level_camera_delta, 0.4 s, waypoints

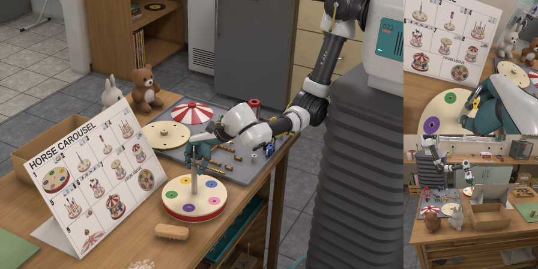R -23 933 1284, -22 94 -25, -74 1 68, 14, tips 15 26 124, 15 68 125, 6 42 71, -10 40 63, -21 40 56. Base. Camera 1860, 0 54 84, 100 0 0

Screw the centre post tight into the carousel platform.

R498499500500400501501t499500500i500499500m500501503r500500502l500500502 B500500500
